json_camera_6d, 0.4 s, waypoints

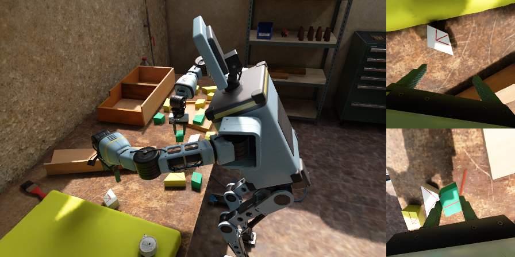R -79 25 1539, 3 83 56, -100 -3 9, 42. L -396 220 1258, 3 83 56, -71 -38 60, 110. Base. Camera 1007, -3 -83 -56
{"right": {"position": [-0.079, 0.025, 1.539], "rotation": [-0.087, 0.558, -0.825, -0.996, -0.025, 0.088], "gripper": 0.042}, "left": {"position": [-0.396, 0.220, 1.258], "rotation": [-0.705, 0.414, -0.576, -0.709, -0.377, 0.597], "gripper": 0.110}, "base": [0.000, 0.000, 0.000]}

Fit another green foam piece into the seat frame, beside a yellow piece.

{"right": {"position": [-0.027, -0.056, 1.653], "rotation": [-0.154, 0.560, -0.814, -0.988, -0.063, 0.143], "gripper": 0.042}, "left": {"position": [-0.396, 0.220, 1.257], "rotation": [-0.705, 0.414, -0.576, -0.709, -0.377, 0.596], "gripper": 0.110}, "base": [0.000, 0.000, 0.000]}
